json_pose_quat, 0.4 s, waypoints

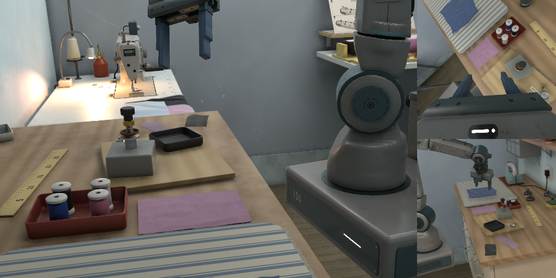R 406 3 200, 18 49 -85, 72 -65 -23, 65. Camera 609 788 310, -27 -91 -30, -95 30 -5
{"arm": {"position": [0.406, 0.003, 0.200], "rotation": [0.203, -0.890, -0.364, -0.182], "gripper": 0.065}}

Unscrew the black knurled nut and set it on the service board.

{"arm": {"position": [0.427, -0.013, 0.201], "rotation": [0.034, -0.937, -0.346, -0.029], "gripper": 0.052}}
